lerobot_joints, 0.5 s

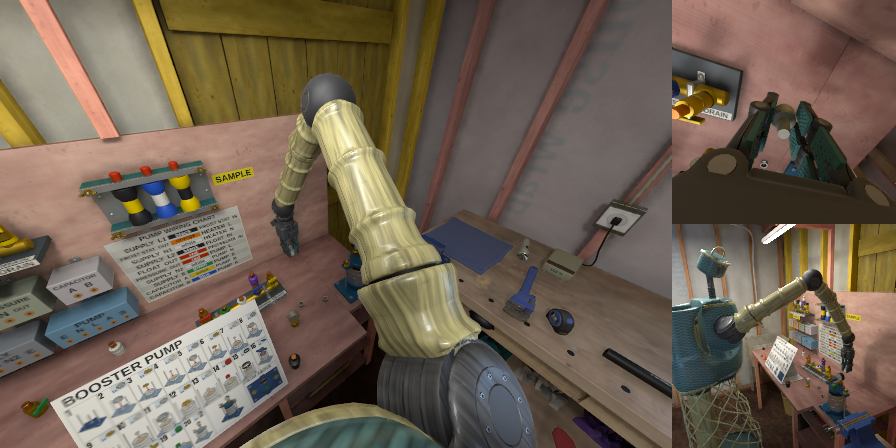R joints 127 27 -5 91 -22 -34 1, 757 -507 141, 0 -1 -100, -11 -99 1, 27. Torso joints 757. Base. Head -49 35. Camera 108 -69 822, 53 -62 -58, -76 -65 0
{"j1.pos": 126.6, "j2.pos": 26.6, "j3.pos": -4.5, "j4.pos": 90.8, "j5.pos": -22.3, "j6.pos": -34.1, "j7.pos": 0.9, "grip.pos": 24, "t1.pos": 756.9, "forward.pos": 0.0, "left.pos": 0.0, "turn_left.pos": 0.0, "pan.pos": -49.2, "tilt.pos": 35.4}

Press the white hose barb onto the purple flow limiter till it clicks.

{"j1.pos": 132.8, "j2.pos": 16.7, "j3.pos": -2.1, "j4.pos": 99.6, "j5.pos": -18.2, "j6.pos": -33.5, "j7.pos": 8.2, "grip.pos": 0, "t1.pos": 756.8, "forward.pos": 0.0, "left.pos": 0.0, "turn_left.pos": 0.0, "pan.pos": -49.2, "tilt.pos": 35.4}
